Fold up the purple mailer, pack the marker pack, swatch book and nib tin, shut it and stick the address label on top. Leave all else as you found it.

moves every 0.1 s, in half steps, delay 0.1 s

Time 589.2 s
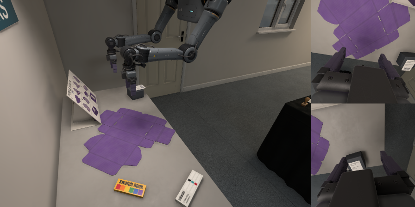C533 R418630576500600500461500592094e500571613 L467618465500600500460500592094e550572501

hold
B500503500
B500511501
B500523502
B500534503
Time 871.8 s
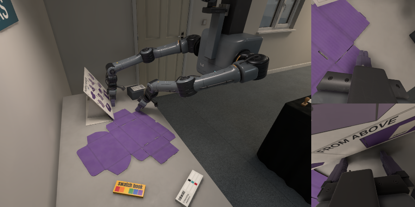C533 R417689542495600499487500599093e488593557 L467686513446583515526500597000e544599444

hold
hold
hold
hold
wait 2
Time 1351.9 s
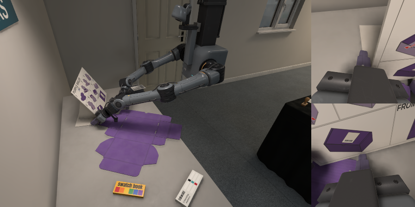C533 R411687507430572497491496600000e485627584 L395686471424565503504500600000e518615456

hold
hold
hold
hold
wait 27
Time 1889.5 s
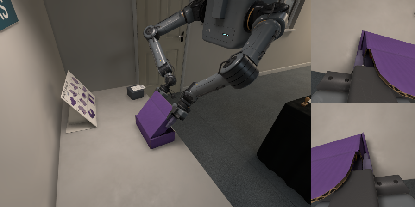C533 R496657483441576473463505593006e495557557 L519657433441576472452495588006e572554387

hold
hold
R500500500500500500500
hold
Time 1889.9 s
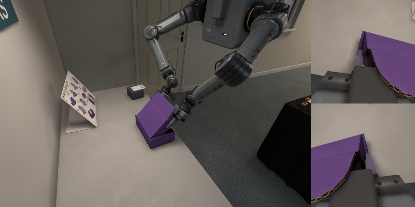C533 R496659484436571470462505592022e495556553 L520659433436570470453495588006e570554390

R503500501
R514492506
R528486515500500500533
R527484522503494501500
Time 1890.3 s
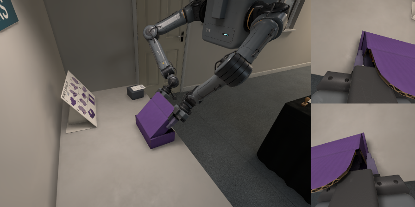C533 R498658485436571470462505592022e495556553 L520659433436570470453495588006e570554390

R521484523504488503500
R517484523505486504500
R518486522505486502500e494490510
R516488521505486502500e506522554
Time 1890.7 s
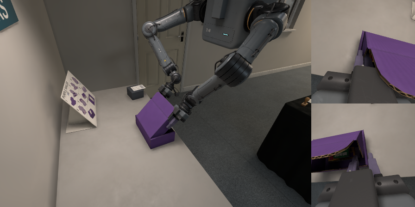C533 R503654489438570466454502589036e492550549 L520659433436570470453495588006e570554390

R509488525506486503500e517542575
R501486524506484506500e515528558
R501488522504482507500e508512536
R501488520503482505500e507504530
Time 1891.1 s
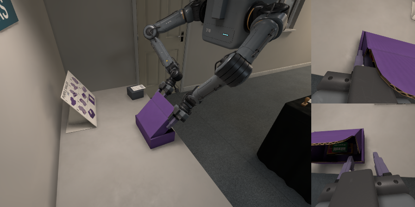C533 R505651494440571463444496583055e495555563 L520659433436570470453495588006e570554390

R503488519505484504500e506502533
R506482520506478508500e506500537
R515468519511464512500e508494554
R522458516513454516500e510486567
